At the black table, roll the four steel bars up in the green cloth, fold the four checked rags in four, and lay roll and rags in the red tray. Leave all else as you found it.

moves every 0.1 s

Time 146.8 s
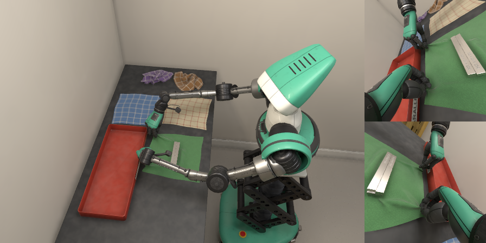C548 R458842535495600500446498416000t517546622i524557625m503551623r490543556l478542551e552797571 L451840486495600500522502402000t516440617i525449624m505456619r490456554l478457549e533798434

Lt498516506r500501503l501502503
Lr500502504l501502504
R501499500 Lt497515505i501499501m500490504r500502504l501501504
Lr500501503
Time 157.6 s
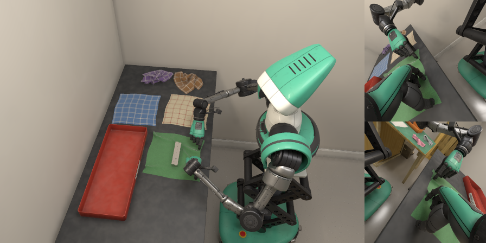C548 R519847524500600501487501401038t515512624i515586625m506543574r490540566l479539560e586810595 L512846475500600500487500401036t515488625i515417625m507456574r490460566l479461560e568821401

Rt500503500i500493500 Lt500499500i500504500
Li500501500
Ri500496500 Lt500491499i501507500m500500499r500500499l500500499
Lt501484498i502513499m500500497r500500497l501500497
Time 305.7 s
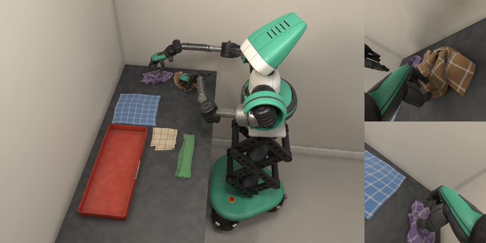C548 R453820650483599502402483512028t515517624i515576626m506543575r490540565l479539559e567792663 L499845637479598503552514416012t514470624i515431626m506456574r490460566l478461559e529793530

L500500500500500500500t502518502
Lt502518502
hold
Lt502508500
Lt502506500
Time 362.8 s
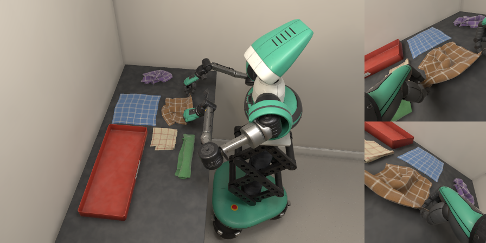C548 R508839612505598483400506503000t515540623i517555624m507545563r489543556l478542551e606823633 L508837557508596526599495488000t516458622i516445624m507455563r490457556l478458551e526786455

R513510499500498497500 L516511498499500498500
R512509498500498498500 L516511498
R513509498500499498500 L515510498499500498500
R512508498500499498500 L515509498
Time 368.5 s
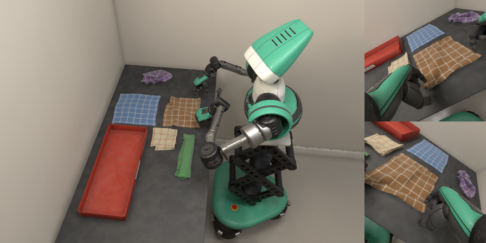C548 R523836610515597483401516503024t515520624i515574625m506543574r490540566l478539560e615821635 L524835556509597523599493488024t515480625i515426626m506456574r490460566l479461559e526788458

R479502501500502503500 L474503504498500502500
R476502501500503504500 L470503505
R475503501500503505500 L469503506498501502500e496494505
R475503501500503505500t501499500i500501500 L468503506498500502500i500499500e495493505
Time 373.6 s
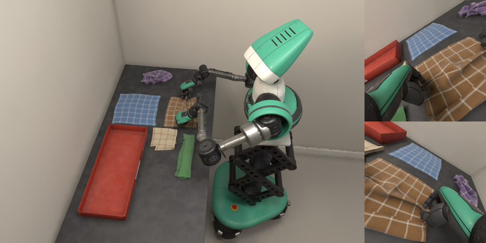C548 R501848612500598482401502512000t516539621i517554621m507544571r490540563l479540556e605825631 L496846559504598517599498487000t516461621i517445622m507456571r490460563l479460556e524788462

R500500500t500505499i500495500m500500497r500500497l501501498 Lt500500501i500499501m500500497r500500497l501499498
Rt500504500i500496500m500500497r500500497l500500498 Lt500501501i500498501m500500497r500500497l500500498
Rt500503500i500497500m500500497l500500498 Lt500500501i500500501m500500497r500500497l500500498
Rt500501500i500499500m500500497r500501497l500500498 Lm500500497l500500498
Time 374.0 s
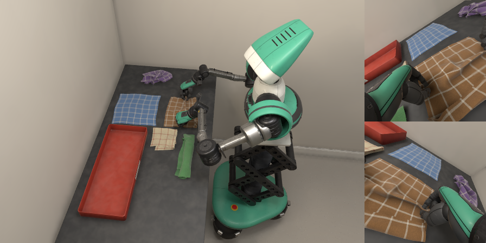C548 R501847612500598482401502512000t516538622i517554623m507544566r490540559l479541553e604825631 L496846559504598517599499487000t516461622i517444623m507456566r491460559l479459553e524788462

Rt500501500i500499500m500500497l500501498 Lt500498500i500503500m500500497r499499498l500499498
Rt499500500i500500501m500501498 Lt500492498i501508498m500499498
Rr499501500 Lt500494498i501506498m500499498
Rm500500501l500500501 Lt500496499i500503499r500499499
Rt500500501i500502501r500501501l500499501 Lt500498500i500501500
Rt500499501m500499503r500500502l501499502 Lt499500500i500500501m500500501r500498500
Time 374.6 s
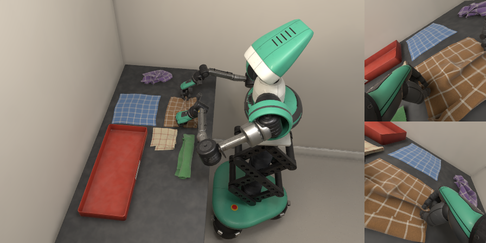C548 R501847612500598482401502512000t516537623i517554624m507544565r490542558l478541553e604825631 L496846559504598517599499487000t516460623i516445624m507455563r490458557l479458551e524788462

Ri499503501m499500503r500499503l501499502 Lt500501501i500499501m500501502r500499501l500501502
Rt500498501m499500504r500499503l501499503 Lt499501501m500501504r500500503l500501503
Rm500500503r500499503 Lt499501501i499498501m500501504r500501503l500501503
Rm500500503l500499502 Lm500500504r500501503l501501503
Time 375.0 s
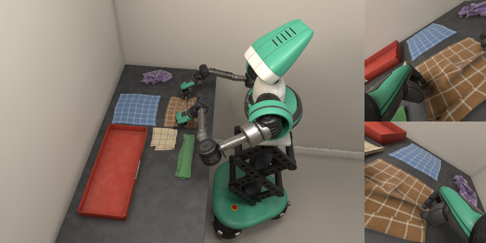C548 R501847612500598482401502512000t516537623i516555624m506544569r490541562l479540556e604825631 L496846559504598517599499487000t516461624i516444625m507456567r490458560l478460554e524788462

Rr500500502l500500502 Lm500500503r500501503
Rm500500502r500500502 Lm499500503l501500502
Ri500503501 Lr500500502
Rt500497501l500500501 L500500500t500503500i500497500m500500502r500500502l500500502
Rm500500501r500500501 L500498500t499506501i499496501m500500502r500500502
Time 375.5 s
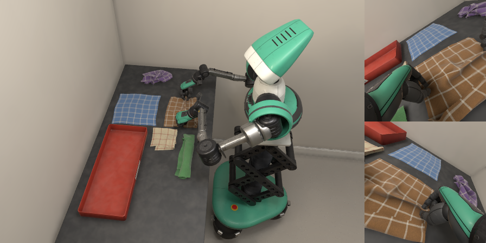C548 R501847612500598482401502512000t516537624i517555624m506544572r490541564l479540558e604825631 L496846559504598517599499487000t516461624i516444625m506456571r490459563l479460557e524788462

L499496500t499508501i499493501m500500502r500500502l500500502
L499496500i499495500m500500502
Rm500500501 L499497500t500506500i499495500r500501501l500501501
Li500496500m500500501r500501501
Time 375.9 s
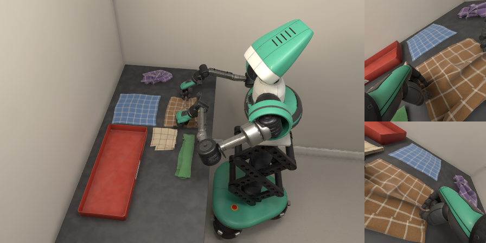C548 R501847612500598482401502512000t516537624i517555624m506544573r490541565l478540558e604825631 L496845559504598517599498487008t515470625i515437625m506456574r490459565l479461559e524788462

hold
hold
hold
Lt500503500i499497500
hold
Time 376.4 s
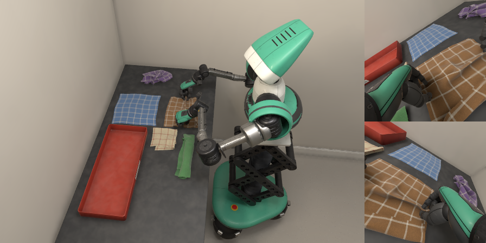C548 R501847612500598482401502512000t516537624i517555624m506544573r490541565l478540558e604825631 L496844559504598517599499487013t515473624i515433625m506456574r490460566l478461559e524788462

Li500498500
hold
Lt500502500i500498500
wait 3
L500501500
L500503500
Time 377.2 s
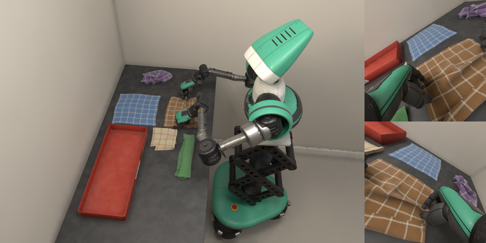C548 R501847612500598482401502512000t516537624i517555624m506544573r490541565l478540558e604825631 L496845559504598517599499487018t514476624i515431625m506456574r490460566l478461559e524788462

L500505500
L499505500
L500504501
L500503500t501500500
Ri499502501
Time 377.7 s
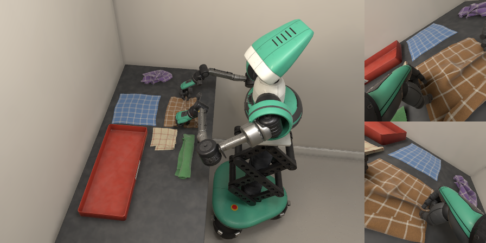C548 R501847612500598482401502512000t516537624i517556625m506544573r490541565l478540558e604825631 L496846559503598517599499487018t515476624i515431625m506456574r490460566l478461559e524788462

Li500499500
hold
Rt499499500 Lt500499500
Lt500496500i500503500
Lt501490498i501509498m500500497r500499498l500499498
Lt502483496i502516496r500500497l501500497
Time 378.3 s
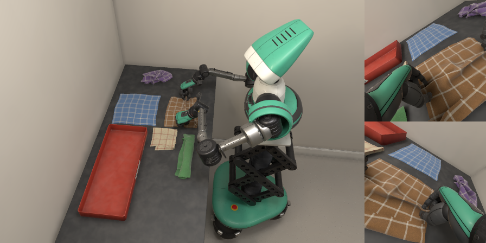C548 R501847612499598482401502512000t515536624i516555625m506544573r490541565l478540558e604825631 L496846559504598517599499487008t516470623i516437624m506456572r490460565l478461558e524788462

Lt501485496i502514496m500500497r500500497l501499497
Li501508498m500500497r500500497l501499497
Lt500498500i500501500m500500497r500500497
Lt499499500m500500497r500500497l500500498
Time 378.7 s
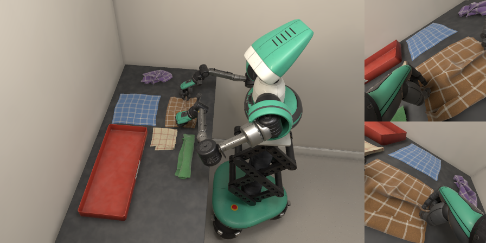C548 R501847612499598482401502512000t515536624i516555625m506544573r490541565l478540558e604825631 L496846559504598517599499487000t517461621i517445622m506456569r490460561l479460555e524789462

Lt499500501i499500501m500500497r500500497l500500498
Lt500499500i500502500m500500497l500500498
Lm500500497r500499498l500499498
Lt500495499i501505499m500500497
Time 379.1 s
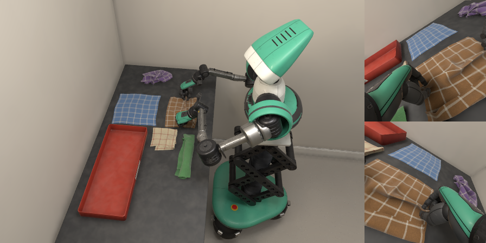C548 R501847612499598482401502512000t515536624i516555625m506544573r490541565l478540558e604825631 L496846559504598517599499487000t516461622i517445623m507456565r491459558l479459552e524789462

Lm500499498r499499498l500499499
Lm500499498l500499499
Li500504499r500499499
Lt500499500i500502500r500498499
Lt499501501i499499501m500500501r500499500
Lt499501501m500501502r500500501l501501501
Lt499501501i499498501m500501504r500501503l501501503
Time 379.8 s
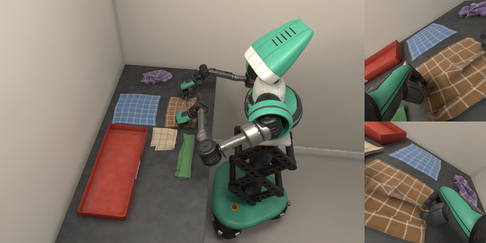C548 R501847612499598482401502512000t515536624i516555625m506544573r490541565l478540558e604825631 L496846559504598517599499487000t516462623i516445624m507455564r490458557l478458551e524788462

Lm500501504r500501504
Rt500502500i500499500 Lt499498500i500502500m500500504r500501504l500501503
Rt500507498i501494498m500500498r500500499l501500499 Lt500493498i501507498m500500502r500500501l500501501
Rt501512496i502490496m500500497r500500497l501500498 Lt501489496i502511496m500499499r500499498l500500499
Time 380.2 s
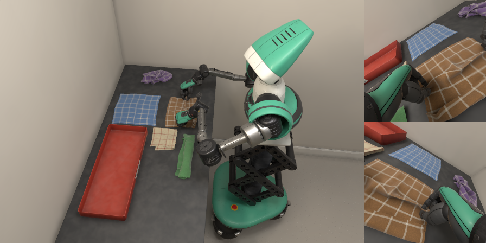C548 R501847612499598482401502512000t516538624i516554624m506544573r490541564l479540558e604825631 L496846559504598517599499487000t516461624i516446625m507456568r490459561l479460555e524788462

Rt501512496i502489496m500500497 Lt501488496i502511496m500500497l500499498
Rm500500497r500500497l500500498 Lr500499497l500499498
Rm500500497r500500497l500500498 Lm500500497l500499498
Rm500500497l500501498 Li502511496r499499498
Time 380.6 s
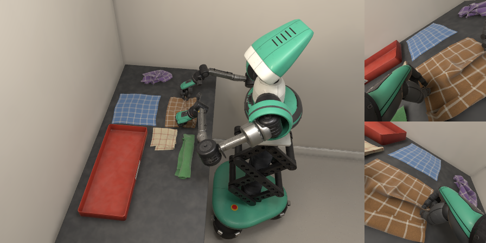C548 R501847612499598482401502512000t516539623i517553624m506544569r490540561l479540555e604825631 L496846559504598517599499487000t516461624i517446625m507456565r490458557l478459552e524788462

Rm500500497r500501497l501501498 Lm500499498
Rm500500497l500501498 Ll500500499
Rm500500497r500501497l500501498 Lt500488496
R500501500500500500500m500500497l500501498 L500501501r500500499
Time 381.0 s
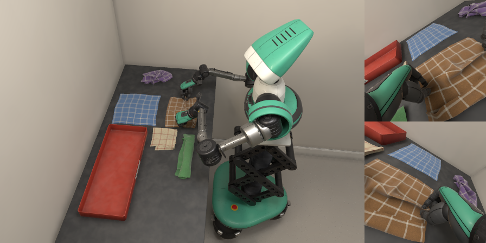C548 R501847612499598482401502512000t516539623i517553624m507544565r490541558l479541552e604825631 L496846559504598517599499487000t516461624i517446625m507455563r489457556l478458551e524788462

R499499500m500501498r500501498 L499499501
R498495501t501512496 L498495500i501512495
R497491501i502489496r499501499 L496490500
R496486501500500501500 L495486500500500501500
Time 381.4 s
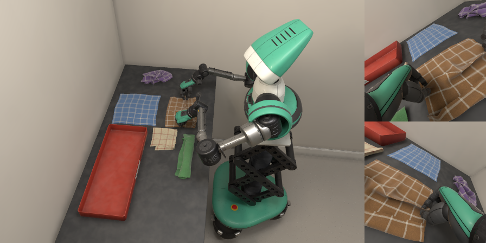C548 R500846612500598482401502512000t516539623i517553625m507545563r490542556l479542551e603825631 L495845559504598517599498487000t516461624i516446625m507455563r490457556l478458551e524788462

R496483501 L495484500
R495482502 L495483500e496490500
R494481502500500501500 L494482500500500501500e496489500
R493482502 L492483500
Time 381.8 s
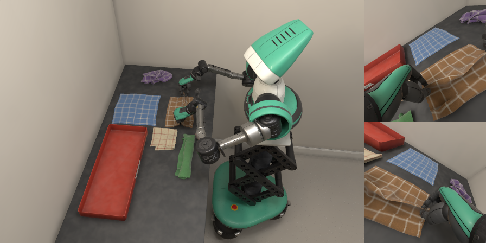C548 R498839613498598482401501512000t516539624i517553625m507545563r490543556l478542551e600824633 L493838559503598517599500487000t516461624i516446625m507455563r490457556l478458551e523784462

R491481503501500502500 L490482501500500502500
R489482503 L487482501
R487481503500500502500 L485481502500500502500
R486481503500500502500 L483480502501500502500
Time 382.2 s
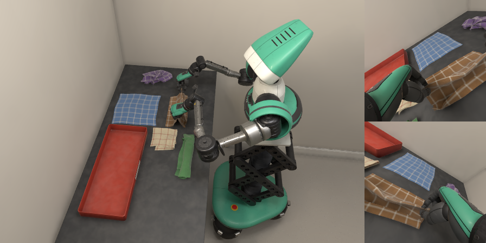C548 R494831614496598483401498512000t516539624i517553625m507545563r490543556l478542551e594822634 L488830559500599517599502487000t516460624i516446625m507455563r490457556l478458551e522781462

R485481503500500503500 L484481502501500503500
R484481503500500503500 L483481502500500503500
R484481502500500503500 L483482502500500503500
R483483503501500503500 L482484502500500503500e497490504
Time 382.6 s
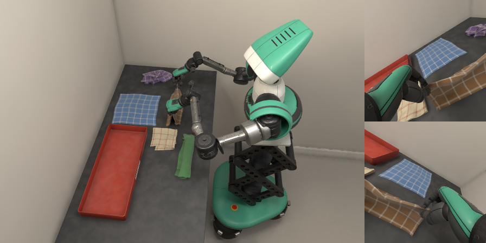C548 R487823615493598483401495512000t516539624i517553625m507545563r490543556l478542551e586820634 L481823560497598518599505487000t516460624i516446624m507455563r490457556l478458551e521778463

R482485503501500503500 L481485503501500503500e497490504
R480487504500500503500 L480488503501500503500i502511496
R479490503500500503500 L479490503501500503500
R478491503501500503500 L478491502500500503500
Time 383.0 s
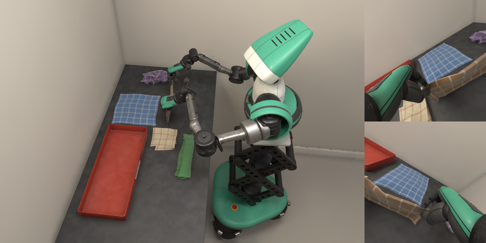C548 R479818616489598484401491512000t516539624i517553625m507545563r490543556l478542551e579818634 L473818561493598519599509487000t516460624i516447625m507455563r490457556l478458551e520775465

R478491503501500503500 L477491502500500503500t501488495
R480492503500500503500 L479493502i502512495
R483493502500500503500 L482494502501500502500
R487495502 L487495502501500502500
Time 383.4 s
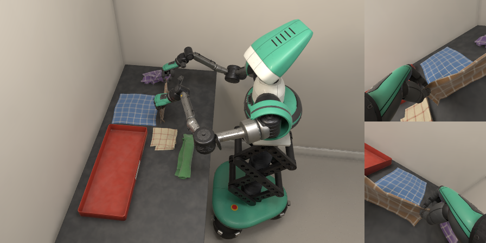C548 R472816617486598484401488512000t516539624i517553625m507545563r490543556l478542551e573815633 L465815562491598518598512487000t516460623i517447625m507455563r490457556l478458551e519774468

R491496501500501502500 L491496501
L496497501500500501500
Lt501488496
hold
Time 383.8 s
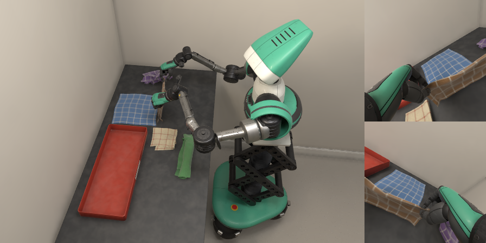C548 R468814618484597484402486513000t516539624i517553625m507545563r490543556l478542551e572815632 L462814563489598519598514487000t516460623i517447624m507455563r490457556l478458551e519774469

hold
hold
hold
hold
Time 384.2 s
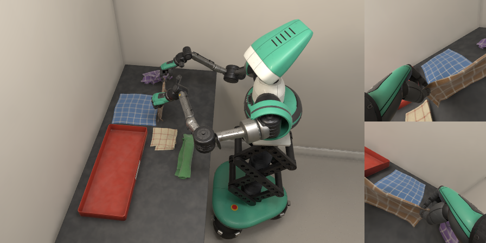C548 R468815618484597484402486513000t516539624i517553625m507545563r490543556l478542551e572815632 L462814563489598519598514487000t515460624i517447624m507455563r490457556l478458551e519774469

L500500500
hold
hold
hold
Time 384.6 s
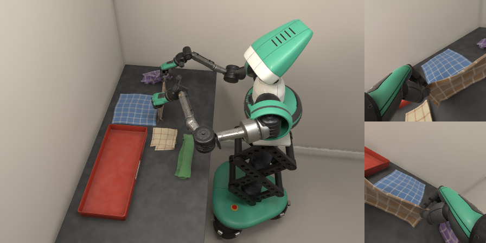C548 R468815618484597484402486513000t516539624i517553625m507545563r490543556l478542551e572815632 L462814563489598519598514487000t515460624i517447624m507455563r490457556l478458551e519774469

hold
hold
hold
hold
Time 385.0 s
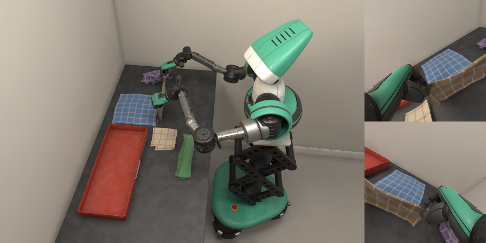C548 R468815618484597484402486513000t516539624i517553625m507545563r490543556l478542551e572815632 L462814563489598519598514487000t515460624i517447624m507455563r490457556l478458551e519774469

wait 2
R500502500 L500501500
R500504500 L500504500
R500509500 L501509500
R501512500 L502512499e501502499
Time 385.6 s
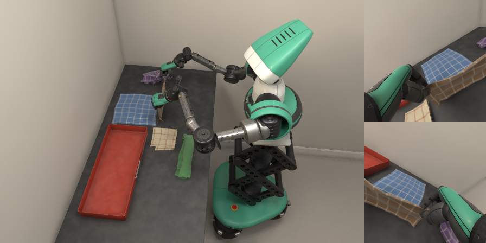C548 R468816618484597484402486513000t516539624i517553625m507545563r490543556l478542551e572816632 L462815563489598519598514487000t515460623i517447624m507455563r490457556l478458551e519775469

R505514499 L505514499500500501500
R508514499501500502500 L508514499500500502500
R512515498501500503500 L512516499500500503500
R514514498500500503500 L514514498501500503500
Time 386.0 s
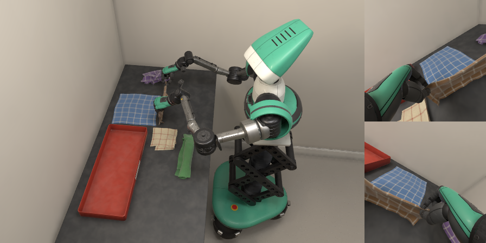C548 R471822617482597485402484513000t516539624i517553625m507545563r490543556l478542551e578818632 L464821562487597519598516487000t515460623i517447624m507455563r490457556l478458551e520777468

R516514498500500503500 L516515498501500503500
R515514499500500503500 L515514498501500503500
R516515498500500503500e523510497 L516515498500500503500
R515515498500500503500e523510496 L516515498500500503500
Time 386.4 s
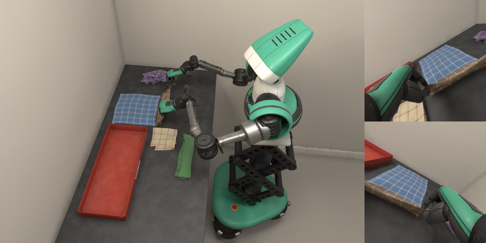C548 R477828617478596485403480513000t516539624i517553625m507545563r490543556l478542551e587822632 L470827562482596520597520488000t515460623i517447624m507455563r490457556l478458551e521781465

R516515497501499503500e524509496 L516515498500500503500
R515514498501500503500 L515513498500500503500
R515514498500500503500 L515513498500500503500e503505496
R515513498500500503500 L515512498501500503500
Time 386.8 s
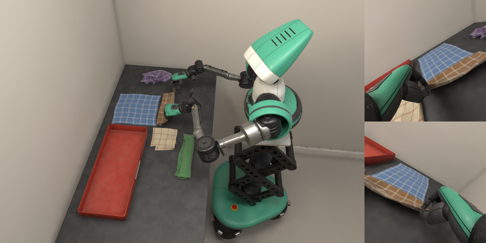C548 R483834616474595486404475512000t516539624i517553625m507545563r490543556l478542551e597825630 L476833561478596520596524488000t515460623i517447624m507455563r490457556l478458551e523784463

R515512499500500503500 L515512498501500504500
R515512498501500504500 L515511498500500504500
R515512498501500504500 L515511498500500504500
R515512498500500504500 L515511498500500503500
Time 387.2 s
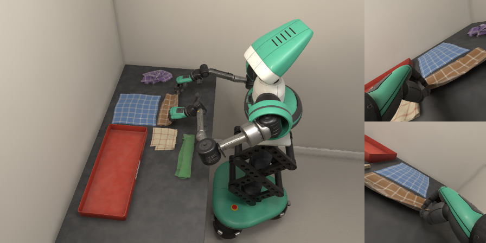C548 R489839615469594487405470512000t516539624i517553625m507545563r490543556l478542551e607826628 L482837560473594521595530488000t515460623i517447624m507455563r490457556l478458551e524788462

R515511498500500503500 L515511498501500503500
R515510498500500503500 L515510498501500503500
R514508498501500503500 L514508498500500503500e502505499
R514506498 L513506498500500503500e501503500
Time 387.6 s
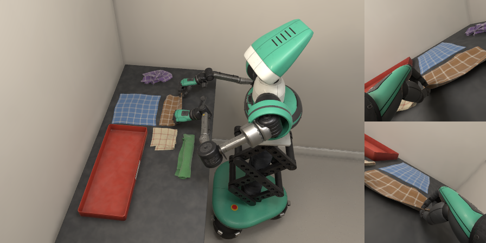C548 R494843614465593487407466512000t516539624i517553625m507545563r490543556l478542551e616827626 L488842559469593522593534488000t515460624i517447624m507455563r490457556l478458551e526791461

R513505499500500502500 L513504499
R513504499500500502500 L513503498500500502500
R513503498 L512503498
R513502498500500501500 L511503498500500501500
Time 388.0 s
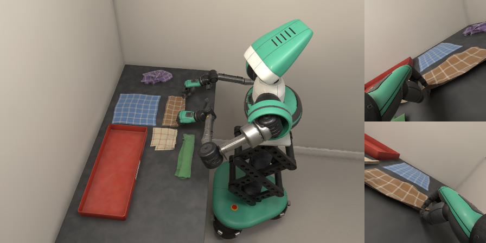C548 R499844614462592487408464512000t516539624i517553625m507545563r490543556l478542551e623826625 L492843559467592522592536488000t515460624i517447624m507455563r490457556l478458551e526792461

R510502499500500501500 L509502499500500501500
R506502499 L506502500
L503501500
R501500500 L501500500
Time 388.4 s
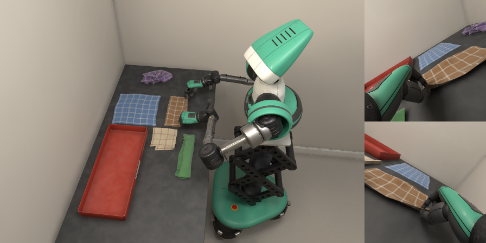C548 R502845613461591487408463512000t516539624i517553625m507545563r490543556l478542551e626825624 L495844558466591522592537488000t515460624i517447624m507455563r490457556l478458551e527794461

hold
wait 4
Lt501489496i502510496
R500500500500500499500t500511496i501490496 L501500500500500499500t501490497i502509497
R501500500500500497500t500508498i500493498m500500502r500499502l500499501 L501500500500500497500t501493498i501506498m500500502r500501502l501500501
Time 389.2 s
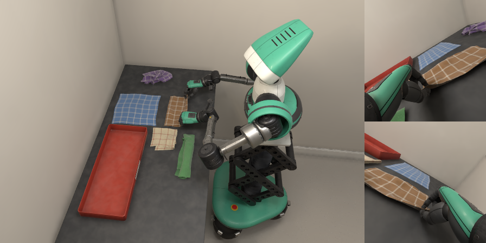C548 R502845614462592487408463512000t516539624i517553625m507545563r490543556l478542551e626825624 L495844558466592522592537488000t515460624i517447625m507455563r490457556l478458551e527794461

R502500500499500496500t499500500i499501500m500499503r500498506l501498505 L502499500500500495500t500500499i499499500m500503505r500502506l501502506
R502499499499500495500t499495501i499507501m500499509r501497506 L502499500499500495500t500506500i499493500m499501509l501502505
R502499499499500495500t499496500i499505500m500499506r500499507l501499506 L502499500499500495500t500505501i499495501l501502506
R502499499500500495500t500492500i499508500 L502500500499500495500t500509501i499492501m500500504r501502503
